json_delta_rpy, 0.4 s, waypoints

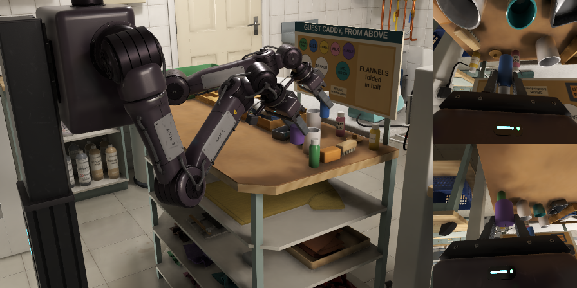R 554 -152 128, 64 6 -77, -10 100 0, 39. L 773 -15 136, 63 -14 -77, 22 98 0, 30. Base. Camera -207 -1112 528, 44 83 -34, 88 -48 -4

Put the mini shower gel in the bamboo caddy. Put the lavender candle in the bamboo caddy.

{"right": {"position": {"x": 107.6, "y": 43.1, "z": 26.6}, "rotation": {"roll": 0.0, "pitch": -0.4, "yaw": 2.6}, "grip": 0.33}, "left": {"position": {"x": -23.3, "y": 99.8, "z": 20.0}, "rotation": {"roll": -0.2, "pitch": 0.1, "yaw": 13.3}, "grip": 0.25}, "base": {"forward": 0.0, "left": 0.2, "turn_left": 0.0}}
